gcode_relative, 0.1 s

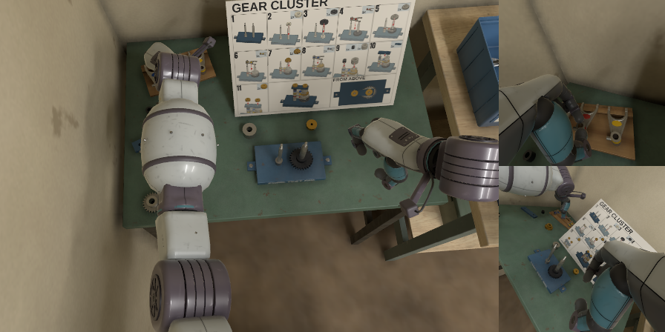R 576 -148 1060, -1 0 -100, 96 29 -1, 20, tips 25 30 134, 26 86 135, 9 54 93. L 993 188 891, 16 -22 -96, -79 -61 1, 4, tips 24 -38 133, 28 -69 135, 9 -54 82. Camera 369 153 1849, 32 -8 -95, -26 -97 -1

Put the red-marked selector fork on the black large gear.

T1 G91 G1 X0.0 Y0.0 Z0.0 A0.0 B0.0 C0.0 S20.6
T2 G91 G1 X0.0 Y-0.3 Z1.0 A0.0 B0.0 C0.0 S0.0
T2 M100 (thumb) 0.5 -2.6 -1.3
T2 M100 (index) 0.0 1.5 -1.0
